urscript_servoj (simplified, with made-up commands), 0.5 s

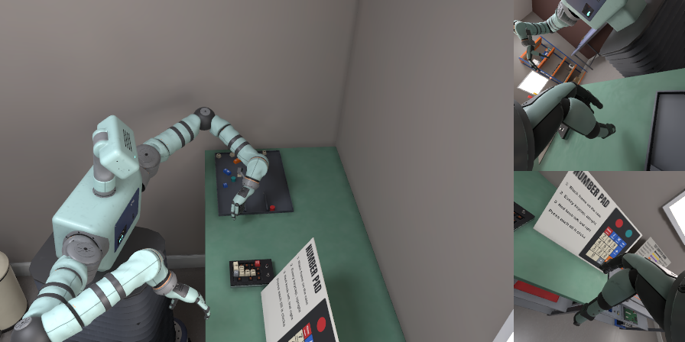R joints 78 104 -43 136 -120 89 -146, 420 -282 224, 0 0 -100, 100 0 0, 81, tips 13 -10 103, 18 89 104, 3 90 105. L joints 80 87 -82 103 -59 78 63, 421 265 60, -4 -14 -99, 32 94 -14, 22, tips 13 -15 105, 13 -63 105, 5 -37 62. Torso joints 201. Camera 723 -985 1331, -14 76 -63, 98 21 3
right: servoj([1.3640, 1.8095, -0.7435, 2.3693, -2.0878, 1.5522, -2.5553])
right: rq_move(0)
right: set_thumb([0.013, -0.010, 0.103])
right: set_index([0.018, 0.089, 0.104])
right: set_middle([0.003, 0.090, 0.105])
left: servoj([1.3948, 1.5111, -1.4343, 1.7947, -1.0230, 1.3686, 1.1049])
left: rq_move(187)
left: set_thumb([0.013, -0.015, 0.105])
left: set_index([0.013, -0.063, 0.105])
left: set_middle([0.005, -0.037, 0.062])
set_torso([0.201])

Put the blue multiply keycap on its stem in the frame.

right: servoj([1.3652, 1.8102, -0.7428, 2.3691, -2.0870, 1.5535, -2.5566])
left: servoj([1.5319, 1.4500, -1.6328, 1.4551, -1.4465, 2.0875, 0.1603])
